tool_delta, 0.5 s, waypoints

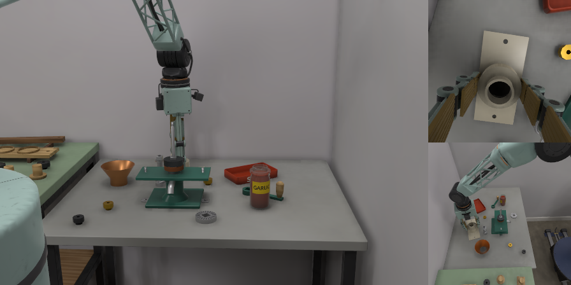R -120 467 1447, 0 100 0, 20 0 -98, 72. Base. Camera 512, 0 27 96, 100 1 0

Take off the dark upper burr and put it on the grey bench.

R500500502500500501514 B500500500
